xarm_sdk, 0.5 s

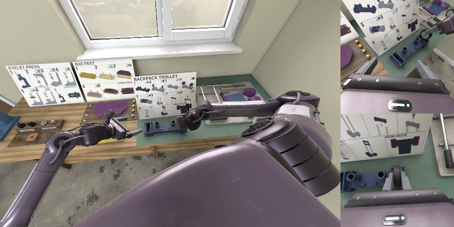R 411 -303 108, 52 -23 -82, -40 -92 0, 21. L 487 -16 180, 28 -71 -65, -93 -37 0, 110. Base. Head -30 54. Camera 118 -38 711, 51 -29 -81, -50 -87 0
right.set_servo_cartesian([410.8, -302.8, 108.1, -180.0, -34.8, -23.4])
right.set_gripper_position(159)
left.set_servo_cartesian([486.6, -15.8, 180.3, 180.0, -49.7, -68.3])
left.set_gripper_position(850)
base.move(0.0, 0.0, 0.0)
head.move(-30.1, 54.1)

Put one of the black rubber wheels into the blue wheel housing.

right.set_servo_cartesian([409.7, -304.0, 67.9, -179.5, -34.8, -23.3])
right.set_gripper_position(0)
left.set_servo_cartesian([486.5, -15.9, 180.3, 180.0, -49.7, -68.3])
head.move(-30.0, 54.1)
